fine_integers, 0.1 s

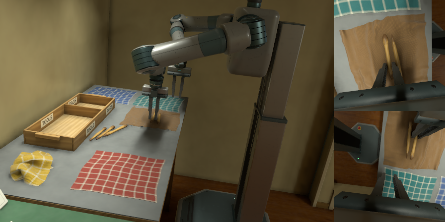R 368 -173 98, 0 0 -100, 100 -1 0, 29. L 467 6 16, 0 0 -100, -100 1 0, 19. Base. Camera 253 1526 604, 9 -94 -34, -99 -13 10
36769,-17250,9850,-22342,-22050,-9,2901,46726,635,1625,22098,-22292,22,1936,0,0,0

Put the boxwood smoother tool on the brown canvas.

36776,-17244,9846,-22345,-22054,1,2900,47260,1509,4701,21951,-22435,10,1935,1,3,3
